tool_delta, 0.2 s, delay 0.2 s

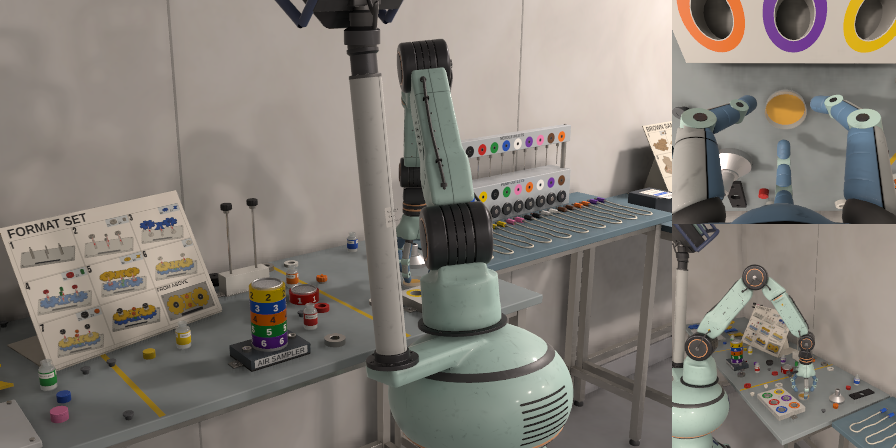R 180 656 1865, -1 100 0, -100 -1 -9, 69, tips 0 -43 147, 36 21 147, -37 21 146. Base. Camera 1539, -1 27 96, 100 2 0

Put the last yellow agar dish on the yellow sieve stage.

R502502515500500500485t500509500i493496500m507496501 B500500500
